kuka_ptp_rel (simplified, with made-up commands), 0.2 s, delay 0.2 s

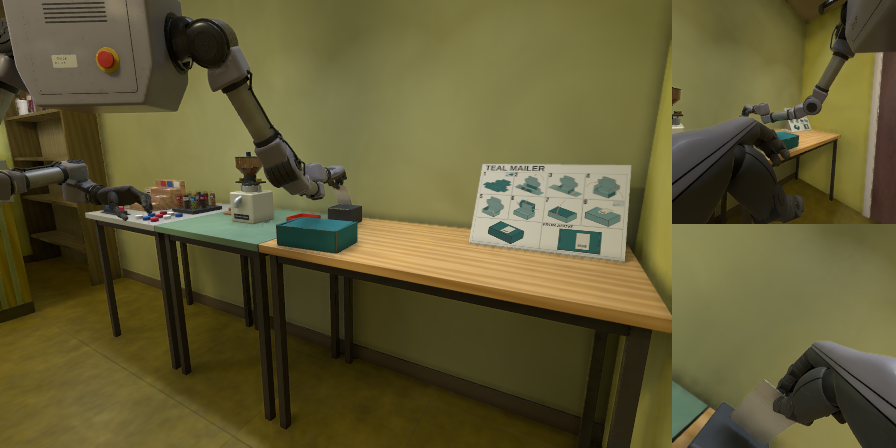R joints 17 22 57 -81 -18 107, 657 -505 954, 61 -34 -71, 62 -36 70, 0, tips 15 41 124, 21 53 125, 5 52 125, -12 42 56, -28 39 51. L joints -22 25 120 100 -84 -40, 214 121 933, -47 -64 -61, -48 76 -44, 48, tips 15 -16 124, 23 -79 125, 5 -78 125, -14 -79 122, -35 -79 109. Torso joints 692. Base. Camera -833 -515 1110, 98 1 -21, 1 -100 -2

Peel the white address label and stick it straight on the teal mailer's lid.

R: PTP_REL {A1 -8.19, A2 1.02, A3 9.62, A4 1.79, A5 -3.24, A6 -0.18}
L: PTP_REL {A1 0.06, A2 -0.01, A3 -0.03, A4 0.00, A5 -0.02, A6 0.01}
L: GRIP(48.1)
